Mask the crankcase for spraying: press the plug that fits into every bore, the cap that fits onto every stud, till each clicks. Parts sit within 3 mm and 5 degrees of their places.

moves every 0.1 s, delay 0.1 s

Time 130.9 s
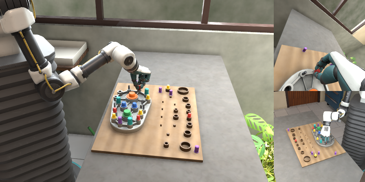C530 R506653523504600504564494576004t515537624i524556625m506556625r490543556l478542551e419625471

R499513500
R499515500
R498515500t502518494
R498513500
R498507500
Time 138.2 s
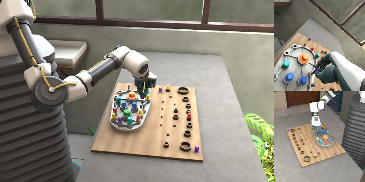C530 R509645492502600505534495594001t515540624i524560626m505552624r490543556l478542551e436604422

R499509501
R499507501
R499506501t503509497i498487496m501504502
Rt503511496i497486495
Rt503513495i497484493m501503501
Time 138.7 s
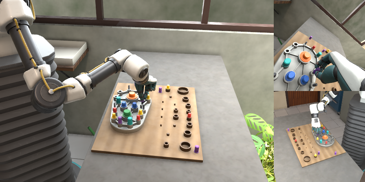C530 R509649492502600505534495594001t515540624i525560626m506552624r490543556l478542551e435606424

Rt503514495i496485494
Ri497486494
hold
R499502501
R499506502
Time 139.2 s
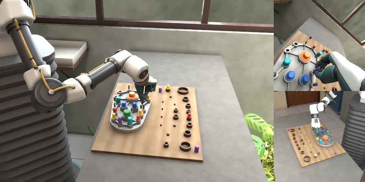C530 R509649492502600505534495594001t515540624i525560626m506552624r490543556l478542551e435606424

R499509502
R499511502
R499513502
R499511503
R499510502
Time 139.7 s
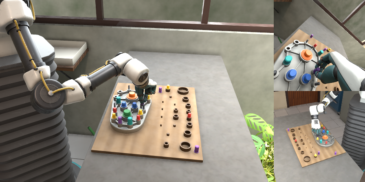C530 R509653492502600505534495594001t515539624i525559625m506552623r490543556l478542551e433608426

R499509502i496485494m500504502
R499508502
hold
R499503501t505516494i497486495
R499498501
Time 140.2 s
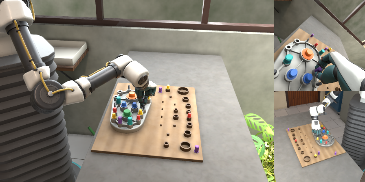C530 R509655492502600505534495594003t514538624i524559625m506553623r490543556l478542551e433609427

R499495502
R499492502
R499491502
Rm501500500
Rt504515494i497484494
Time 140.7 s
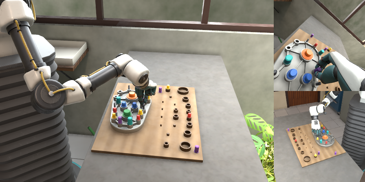C530 R509654492501600504534495594003t515539624i524560626m506555625r490543556l478542551e433608426

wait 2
R499496502t501508497i498492497
R499498502t500501500i499500500
R499499502t500498500i500503500m500503500
R499497501t500496500i500504500m500505500
R498488501t500491500i500508500m500512501r500499502l500499501
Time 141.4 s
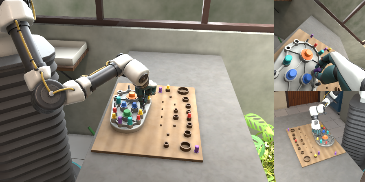C530 R509654492502600504534495594006t515536625i524561626m506554624r490543556l478542551e433608427

R501479497500502500500t500491499i500505499m500512500r500497503l501498505
R512479483500507500500t500494500i500502500m500507501r500498506l500499503
R523486468500513500500i500499500m500502500r500499504l501498505
R531495457500517500500m500499500r500500503l500499504
R534499454500518500500r500500502
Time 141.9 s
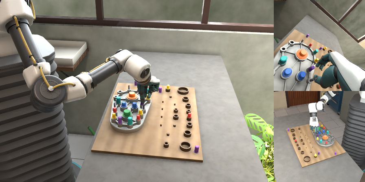C530 R513647486502600505542495591025t515527624i524567626m506567625r490540561l478540555e437601419

R534502454500518500500t500501500r500500502l500500502
R535503454500518500500r500500502l501500502
R534504454500519499500r500500502
R534505454500519499500r500500502
R534505454499519499500
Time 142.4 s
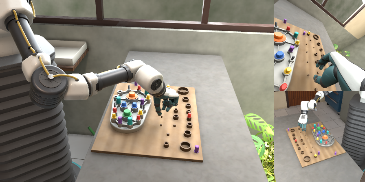C530 R530648464503600505567495574023t515528624i524566626m506566625r490540564l479539559e441590411

R534506454499518500500
R533506455499518500500
R533507456500518500500
R531507458500517499500
R528507463499515499500
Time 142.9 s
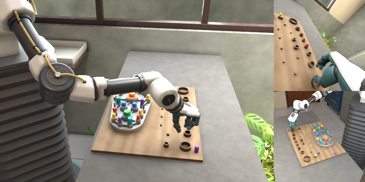C530 R547652441504600503587495550023t515528624i524566626m506566625r490540566l479539560e447591416

R519508474499511499500
R511509486499507500500
R504506495
hold
hold
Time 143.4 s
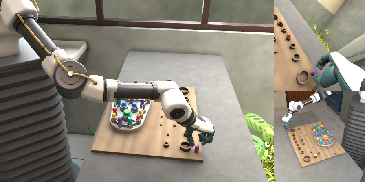C530 R557656429505600503594495535023t515528624i524566626m506566625r490540566l479539560e454592425

hold
hold
R498498501
R497498502
hold
hold
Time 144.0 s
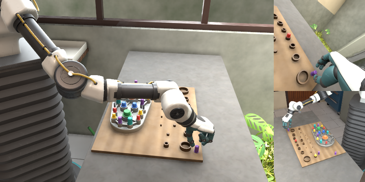C530 R557656429505600502594495535023t515528624i524566626m506566625r490540566l479539560e454593425

hold
R498502500
R498506500
R498510500
R498509501t500505500i500494500m500495500
R498506501
